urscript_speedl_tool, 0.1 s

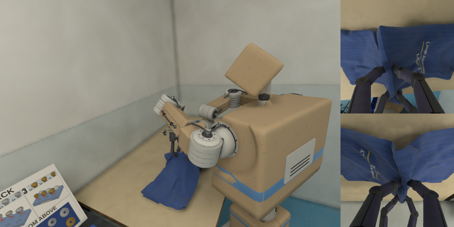R 69 564 883, -36 90 24, -56 0 -83, 1, tips 0 6 142, 0 23 145. L -1 563 930, 9 99 -5, 56 0 83, 1, tips 0 -6 143, 0 -24 145. Base. Camera 692, -3 31 95, 100 9 0

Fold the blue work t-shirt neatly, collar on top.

speedl(in_tool([-0.042, 0.000, -0.083, 0.00, 0.00, 0.00]), a=5) # right
rq_move(255) # right
set_thumb([0.000, 0.000, 0.000]) # right
set_index([0.000, 0.000, 0.000]) # right
speedl(in_tool([-0.013, 0.002, -0.097, 0.00, 0.00, 0.00]), a=5) # left
rq_move(255) # left
set_thumb([0.000, 0.000, 0.000]) # left
set_index([0.000, 0.000, 0.000]) # left
set_base([0.000, 0.000, 0.00])
